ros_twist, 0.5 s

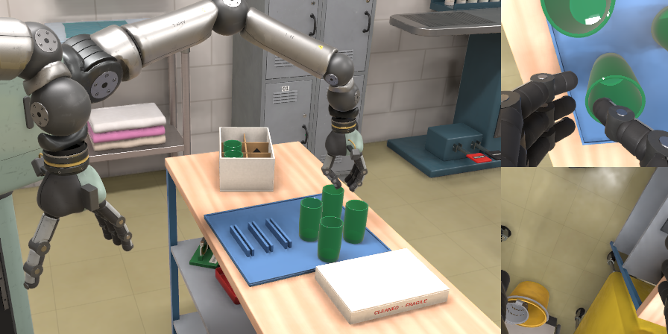R 409 -36 1052, 0 0 -100, 0 100 0, 126, tips 0 -75 145, 23 74 147, 0 74 147, -23 74 147. L 377 760 867, 7 8 -99, -68 -73 -11, 14, tips 0 16 145, 23 -15 147, 0 -15 147, -23 -14 147. Base. Camera 1080 -439 1569, -58 69 -44, 75 66 3

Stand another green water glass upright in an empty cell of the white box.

right_twist: {linear: {x: 0.000, y: 0.000, z: 0.000}, angular: {x: 0.00, y: 0.00, z: 0.00}}
right_gripper: {position: 0.126}
right_thumb: {thumb_x: 0.000, thumb_y: 0.000, thumb_z: 0.000}
right_index: {index_x: 0.000, index_y: 0.000, index_z: 0.000}
right_middle: {middle_x: 0.000, middle_y: 0.000, middle_z: 0.000}
right_ring: {ring_x: 0.000, ring_y: 0.000, ring_z: 0.000}
left_twist: {linear: {x: 0.001, y: -0.001, z: -0.031}, angular: {x: 0.00, y: 0.00, z: 0.00}}
left_gripper: {position: 0.015}
left_thumb: {thumb_x: 0.000, thumb_y: 0.000, thumb_z: 0.000}
left_index: {index_x: 0.000, index_y: 0.000, index_z: 0.000}
left_middle: {middle_x: 0.000, middle_y: 0.000, middle_z: 0.000}
left_ring: {ring_x: 0.000, ring_y: 0.000, ring_z: 0.000}
cmd_vel: {linear: {x: 0.000, y: 0.000}, angular: {z: 0.000}}
